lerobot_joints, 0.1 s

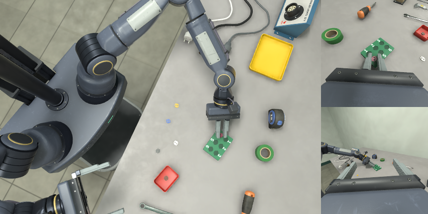R joints -7 -10 -11 138 93 51 45, 376 -83 285, 57 82 -7, 82 -58 -3, 110. L joints 62 53 57 96 -17 29 110, 565 254 23, 50 -62 -61, -78 -63 0, 15. Torso joints 478. Camera 440 46 937, -13 17 -98, 82 58 -1
{"right_j1.pos": -6.8, "right_j2.pos": -9.6, "right_j3.pos": -11.1, "right_j4.pos": 138.4, "right_j5.pos": 92.9, "right_j6.pos": 50.5, "right_j7.pos": 45.1, "right_grip.pos": 100, "left_j1.pos": 62.1, "left_j2.pos": 53.4, "left_j3.pos": 57.0, "left_j4.pos": 95.8, "left_j5.pos": -17.3, "left_j6.pos": 28.6, "left_j7.pos": 109.7, "left_grip.pos": 14, "t1.pos": 477.8}

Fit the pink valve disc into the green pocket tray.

{"right_j1.pos": -6.8, "right_j2.pos": -9.6, "right_j3.pos": -11.1, "right_j4.pos": 138.4, "right_j5.pos": 92.9, "right_j6.pos": 50.5, "right_j7.pos": 45.1, "right_grip.pos": 100, "left_j1.pos": 62.0, "left_j2.pos": 53.4, "left_j3.pos": 56.9, "left_j4.pos": 95.7, "left_j5.pos": -17.2, "left_j6.pos": 28.6, "left_j7.pos": 109.8, "left_grip.pos": 27, "t1.pos": 477.8}
